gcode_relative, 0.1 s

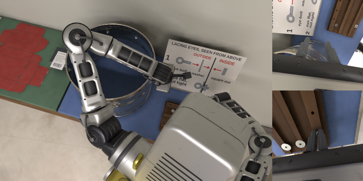R 508 -40 45, 0 0 -100, 92 39 0, 6. L 401 188 309, 41 -4 -91, -84 -40 -36, 42. Base. Camera -7 46 1117, 32 25 -91, 64 -77 1

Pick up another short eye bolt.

T1 G91 G1 X0.0 Y0.0 Z3.5 A0.4 B0.0 C0.0 S0.1
